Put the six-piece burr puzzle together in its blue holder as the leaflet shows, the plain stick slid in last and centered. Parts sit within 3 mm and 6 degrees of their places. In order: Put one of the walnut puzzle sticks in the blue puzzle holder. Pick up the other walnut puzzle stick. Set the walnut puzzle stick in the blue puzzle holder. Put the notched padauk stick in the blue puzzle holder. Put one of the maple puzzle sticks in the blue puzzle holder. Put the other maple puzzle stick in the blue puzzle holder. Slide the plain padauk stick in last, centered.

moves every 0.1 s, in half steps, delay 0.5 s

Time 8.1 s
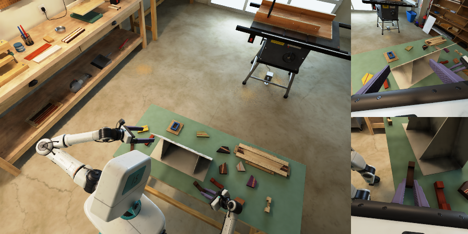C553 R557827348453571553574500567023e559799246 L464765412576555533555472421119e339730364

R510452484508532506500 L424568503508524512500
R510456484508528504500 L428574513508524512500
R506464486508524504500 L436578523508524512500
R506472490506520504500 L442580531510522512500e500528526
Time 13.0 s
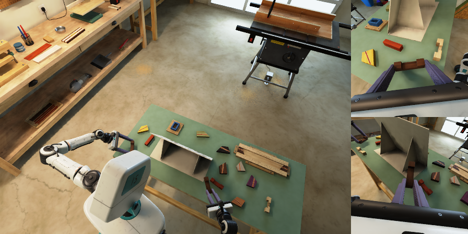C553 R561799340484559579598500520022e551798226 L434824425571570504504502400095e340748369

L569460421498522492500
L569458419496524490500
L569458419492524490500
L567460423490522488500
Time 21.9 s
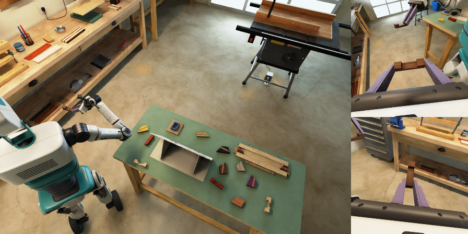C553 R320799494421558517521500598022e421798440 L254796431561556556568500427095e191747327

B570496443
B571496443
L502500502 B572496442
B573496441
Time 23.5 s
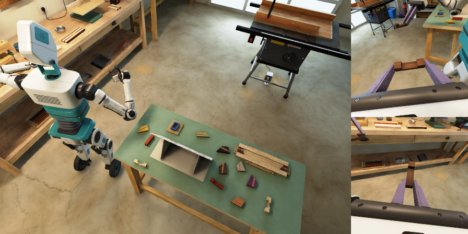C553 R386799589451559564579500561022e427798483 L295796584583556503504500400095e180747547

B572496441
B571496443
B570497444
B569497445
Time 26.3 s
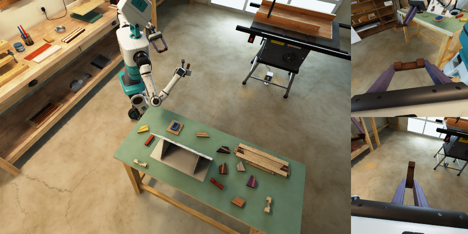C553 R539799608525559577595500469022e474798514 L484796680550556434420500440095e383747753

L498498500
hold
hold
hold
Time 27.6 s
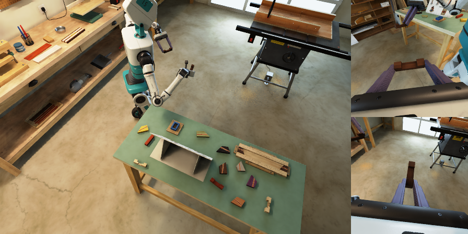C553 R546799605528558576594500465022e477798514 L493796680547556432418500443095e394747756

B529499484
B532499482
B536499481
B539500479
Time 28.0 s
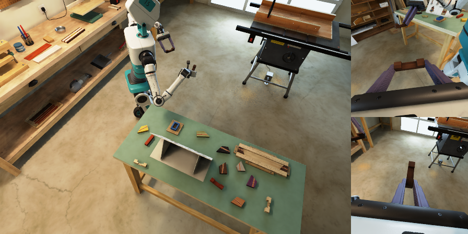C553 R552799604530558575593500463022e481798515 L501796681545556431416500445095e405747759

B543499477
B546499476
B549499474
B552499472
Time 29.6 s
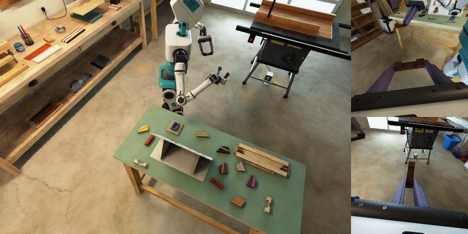C553 R624799580552558562576500435022e530798517 L600796668521556420403500475095e537747772

B575497460
B575497460
B575498460
B575498459
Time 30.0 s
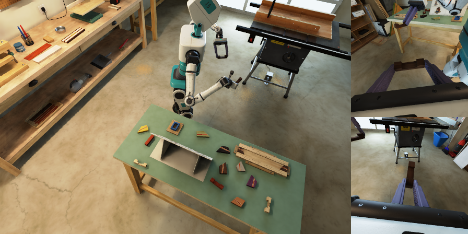C553 R648799565559559555568500427022e548798514 L635796655511556418401500486095e585747766

B575497460
B575497460
B574497460
B573497461
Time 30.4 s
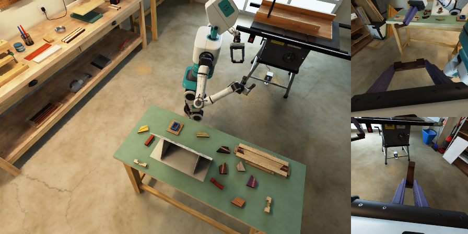C553 R672799546566559548559500419022e565798508 L669796638501556417400500499095e634747754

B572498462
B571498462
B570498462
B568497463
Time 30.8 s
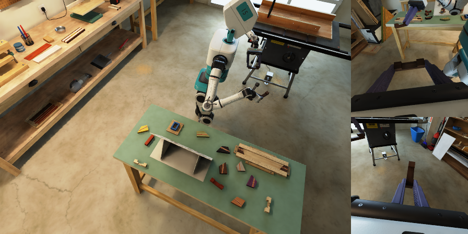C553 R693799525571559539548500412022e582798500 L701796616491556418401500511095e681747736

B566498465
B564498466
B562498467
B560498468
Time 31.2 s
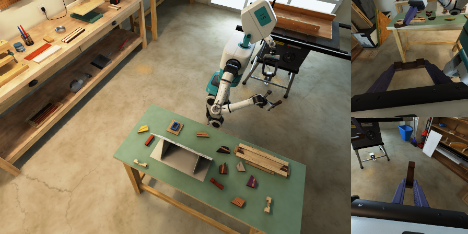C553 R710799503575559530538500407022e597798491 L729796592481556419403500523095e723747714

B558498469
B555499470
B552499472
B549499474
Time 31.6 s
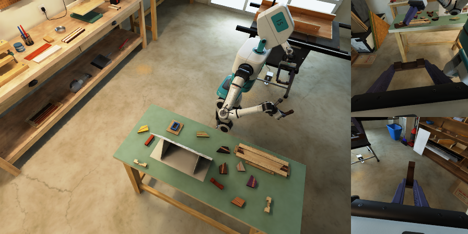C553 R723799480578559522527500404022e610798481 L752796567473556422406500533095e758747689

B546499475
B542499477
B539499479
B536499481
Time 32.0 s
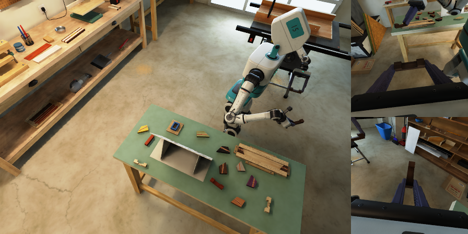C553 R733799460580559515518500402022e620798472 L770796544466556425409500542095e787747665

B533500482
B529500484
R500500502 B526500486
L500498502 B522499489
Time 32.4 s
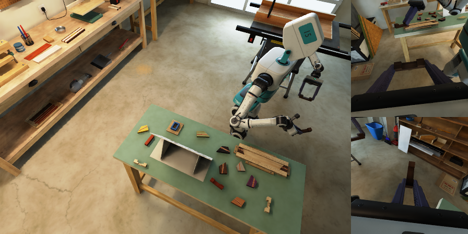C553 R739799443581559509511500401022e627798464 L782796524460556428412500548095e807747645

B518500491
B514500492
B510500494
B506500497
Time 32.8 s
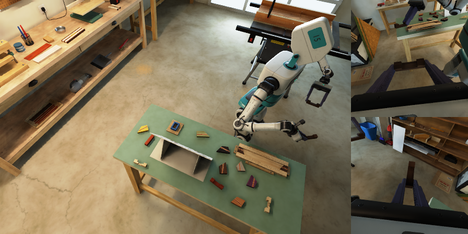C553 R743799431581559505506500400022e632798458 L790796510456556430415500553095e820747630

hold
B501500497
B502500491
B503500484
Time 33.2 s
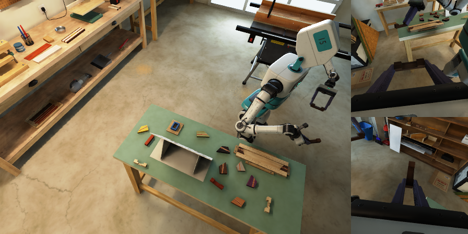C553 R745799425581559502503500400022e634798455 L794796502454556431417500555095e827747623

B505500477
B506500471
B507500465
L500500498 B508499459
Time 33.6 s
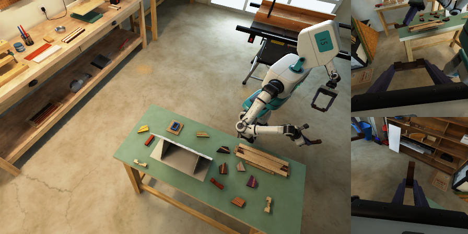C553 R744799424581559501502500400022e633798455 L794796501454556431417500556095e828747621

B510499454
R498500498 B511500449
B512500443
L500500500 B512499438
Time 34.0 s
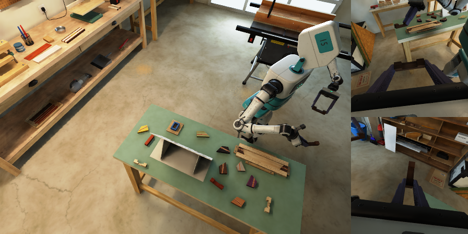C553 R736799420581559495494500400022e627798460 L792796493449556435422500562095e836747608

B513499434
B514499431
R500500500 B515499427
L500500500 B516499424
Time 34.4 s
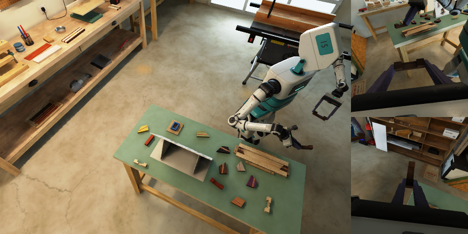C553 R720799414579558484480500402022e618798471 L786796478440556443432500573095e847747584

L498500500 B516499421
B516499420
B516499418
B517498417
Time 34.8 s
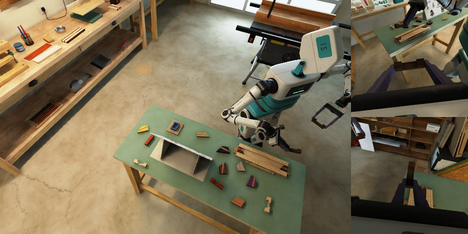C553 R697799410574558468460500408022e608798487 L774796459429556457448500585095e856747550

B517498416
B517499416
B517499416
B517499418
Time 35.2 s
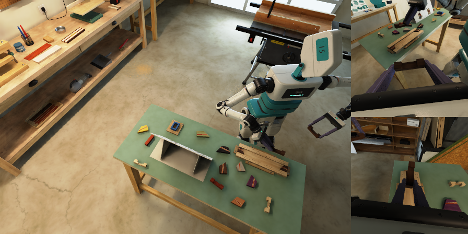C553 R669799412564558451439500421022e602798509 L756796441421556475470500595095e857747509

B516499419
B516499421
B516499424
B515499427
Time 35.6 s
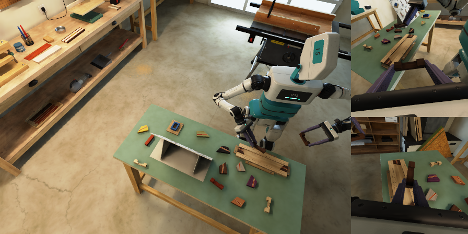C553 R641799421550558436421500439022e600798532 L732796427417556496496500600095e847747466

B514499430
B513499434
B512499438
B512499443
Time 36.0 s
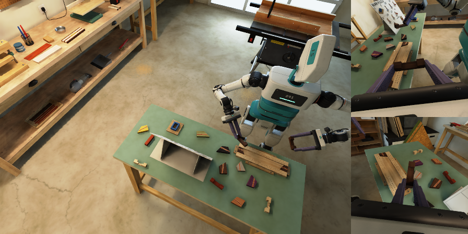C553 R617799437532558426408500460022e605798553 L707796419419556517520500598095e829747430

B511500448
B509500453
L502500500 B508500459
B507499465
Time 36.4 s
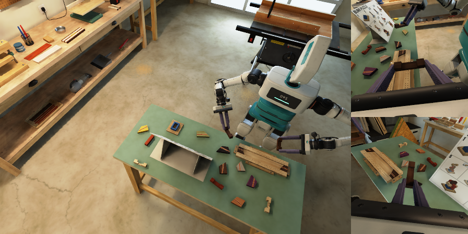C553 R600799454516558420402500480022e612798570 L684796418424556533540500592095e806747404

R500500498 B506500471
B505500477
B503500484
R502500498 L502500498 B502500490
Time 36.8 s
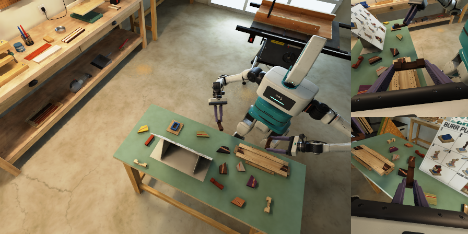C553 R590799469504558419400500496022e620798581 L668796420430556545554500584095e787747388

hold
hold
R500500500
hold
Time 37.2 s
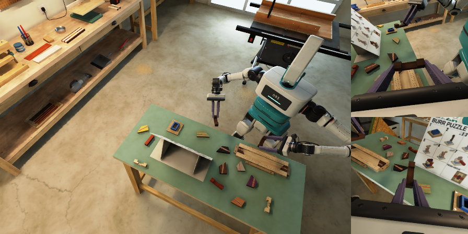C553 R586799477497558419400500504022e624798586 L659796423434556550561500580095e777747382

hold
R498500500500502498500
R488500500500508492500
R476500498498514486500
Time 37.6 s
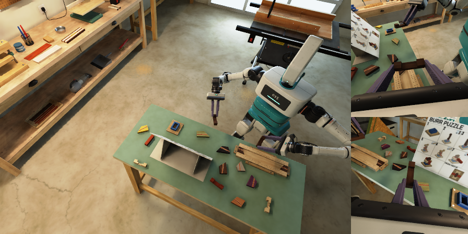C553 R585799478496559419400500505022e624798586 L658796423435556551561500579095e777747381

R468500498498520480500
R464500499498524476500
R462500499498526476500
R460498499498528474500
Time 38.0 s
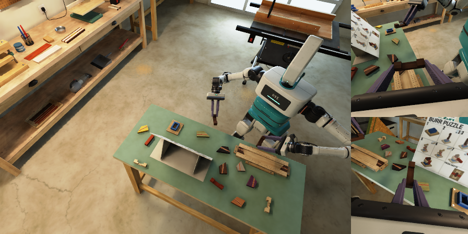C553 R584799478495559419400503508022e624798586 L658796423435556551561500579095e777747381

R460500501498528474500
R462500501496526474500
R462500499496526474500
R462500499496526474500
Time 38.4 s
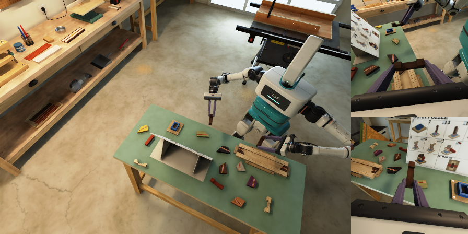C553 R577799478492558419405520524022e621798584 L658796423435556551561500579095e777747381

R464498501496526474500
R464498501496526474500
R464500499496526474500
R464500499496526474500
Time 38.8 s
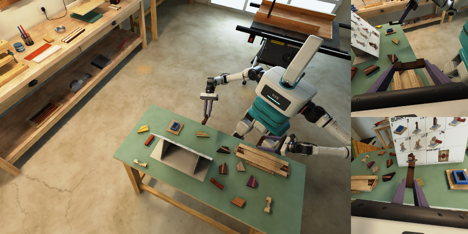C553 R568799478487558420418539541022e618798581 L658796423435556551561500579095e777747381

R466500501496526474500e490504478
R466498501494526474500
R466498501494526474500
R468500498494526474500
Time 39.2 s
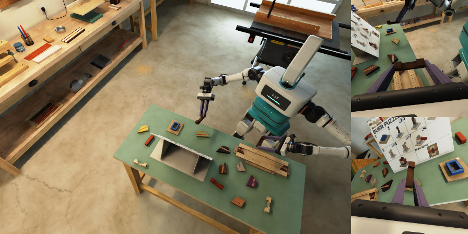C553 R560799477484559421437556554022e615798577 L658796423435556551561500579095e777747381

R468500498494526474500
R468500500496526474500
R470498500496526474500
R470500498494526474500
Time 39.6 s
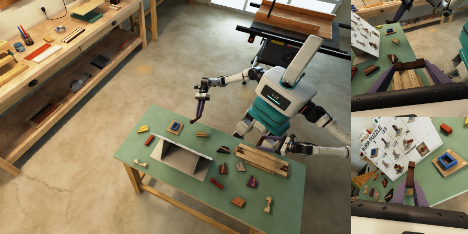C553 R553799477480559422461569562022e613799573 L658796423435556551561500579095e777747381

R470500498492526474500
R470498498494524476500
R470498500494524474500
R472498500494526474500
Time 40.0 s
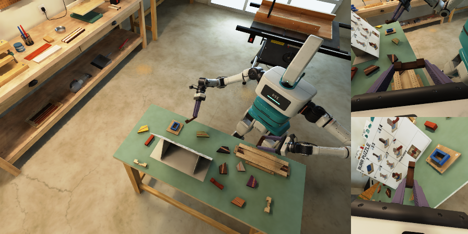C553 R546799477477560424489576564022e610798569 L658796423435556551561500579095e777747381

R474500498494526474500
R474500498492526474500
R472498498492526474500
R472498498494526474500
